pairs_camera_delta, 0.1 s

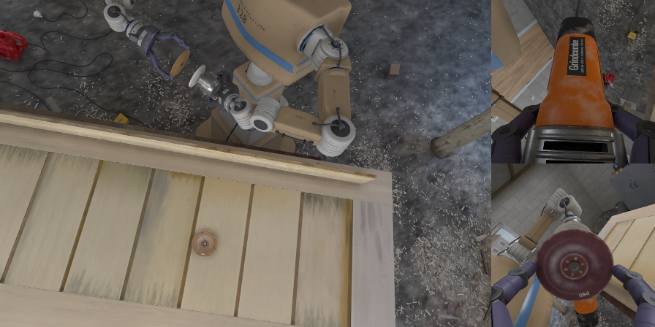R -211 -320 1113, 81 58 0, -53 74 42, 93, tips 0 -54 146, 0 56 147. L -105 -267 1199, -44 -53 72, -52 81 27, 51, tips 0 36 145, 0 -31 147. Camera 2216, 10 -37 -93

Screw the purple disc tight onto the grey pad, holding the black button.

R: position x=+4 y=+4 z=-3 grip=-15 thumb thumb_x=+0 thumb_y=+10 thumb_z=+0 index index_x=+0 index_y=-16 index_z=+1 | L: position x=+1 y=+0 z=-3 rotation rx=-0.1 ry=+0.1 rz=+0.0 grip=-15 thumb thumb_x=+0 thumb_y=-37 thumb_z=-13 index index_x=+0 index_y=+50 index_z=-27
